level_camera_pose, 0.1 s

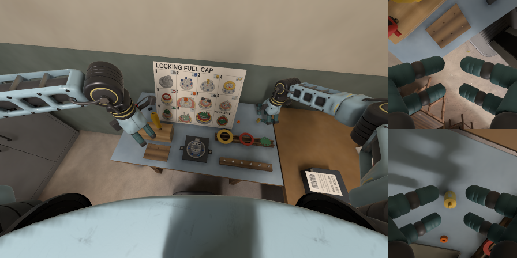R 379 602 414, 0 100 -1, 18 -1 -98, 25, tips 19 -21 109, 19 21 109, -19 21 109, -19 -21 109. L -179 409 214, 0 100 1, 70 0 -71, 15, tips 19 16 109, 19 -16 109, -19 -15 109, -19 16 109. Base. Head 0 60. Camera 634, 0 87 50, 100 0 0
R595650353500600499518499402025t500500500i500500500m500500500r500500500 L455602303500600501570500429015t500500500i500500500m500500500r500500500 B500500500 E500500

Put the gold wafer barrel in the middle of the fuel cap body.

R595653354500600500521500402025 L455602303500600500571500429015m500501500
